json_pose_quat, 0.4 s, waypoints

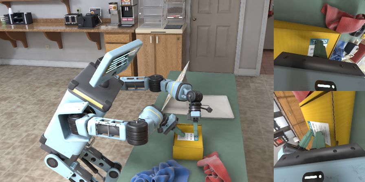R 592 -55 97, 79 -1 -62, -62 0 -79, 0. L 665 -42 98, 6 -52 -85, 1 -85 53, 0. Base. Camera 608 -1392 952, -18 90 -40, 98 17 -5
{"right": {"position": [0.592, -0.055, 0.097], "rotation": [0.306, -0.634, 0.638, -0.312], "gripper": 0.000}, "left": {"position": [0.665, -0.042, 0.098], "rotation": [0.273, 0.962, 0.010, 0.026], "gripper": 0.000}, "base": [0.000, 0.000, 0.000]}

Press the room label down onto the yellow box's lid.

{"right": {"position": [0.564, -0.055, 0.104], "rotation": [0.304, -0.635, 0.638, -0.311]}, "left": {"position": [0.667, -0.041, 0.091], "rotation": [0.269, 0.963, 0.011, 0.027]}}
